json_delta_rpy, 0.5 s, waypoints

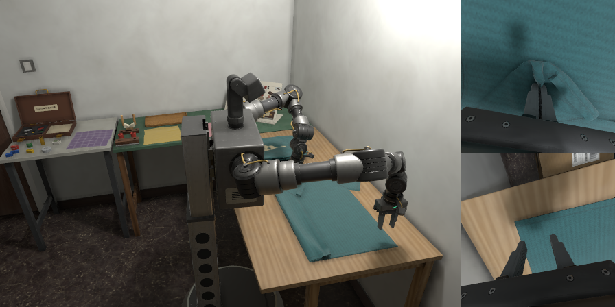R 617 -223 107, 0 0 -100, -100 -9 0, 42. L 385 260 22, 0 0 -100, 10 -99 0, 2. Base. Camera -64 -1235 1044, 6 87 -48, 100 -9 -4

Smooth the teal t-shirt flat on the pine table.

{"left": {"position": {"x": 13.8, "y": 1.6, "z": 20.5}, "rotation": {"roll": -0.5, "pitch": 8.0, "yaw": -0.1}}, "base": {"forward": 0.1, "left": 0.0, "turn_left": 0.0}}
